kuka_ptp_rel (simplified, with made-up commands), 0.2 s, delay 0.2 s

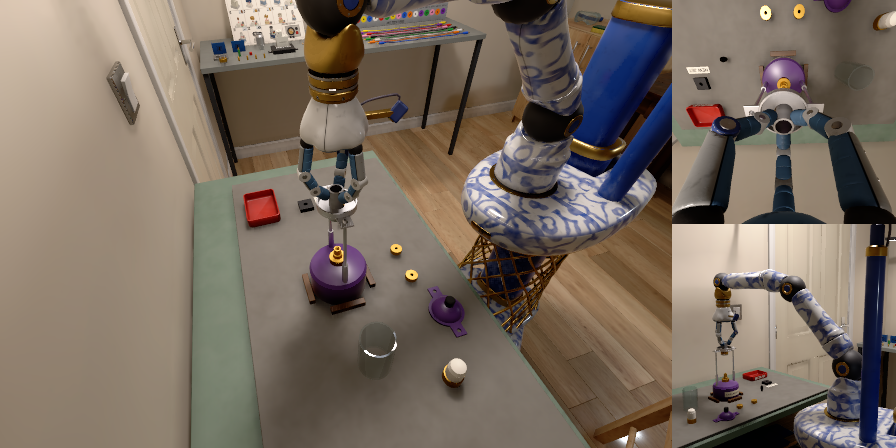R joints 3 35 6 57 -3 87 -43, 610 -1 255, 1 0 -100, 71 70 0, 17, tips 0 -17 146, 14 8 146, -14 8 146. Torso joints 529. Base. Camera 804 342 567, -35 -62 -70, -86 51 -2

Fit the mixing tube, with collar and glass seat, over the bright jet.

PTP_REL {A1 -0.02, A2 0.17, A3 0.00, A4 0.51, A5 -0.02, A6 -0.66, A7 0.04}
GRIP(2.2)
